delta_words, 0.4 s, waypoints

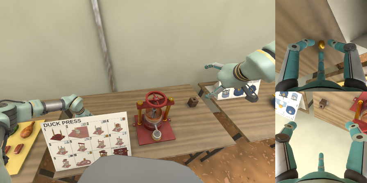R 353 300 374, 19 75 63, -98 11 17, 140, tips 0 -78 147, 68 39 147, -68 39 147. L -361 708 400, 0 100 0, 7 0 -100, 41, tips 0 29 147, 25 -14 147, -25 -14 147. Base. Head 6 44. Camera 738, 0 69 72, 100 0 0

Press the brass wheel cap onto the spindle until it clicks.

R left 1 near 1 tipaway 0 close 1t500499500i500500500m500500500 L down 10 tipaway 0 close 1t500497500i498501500m502501500 B500500500 E500500
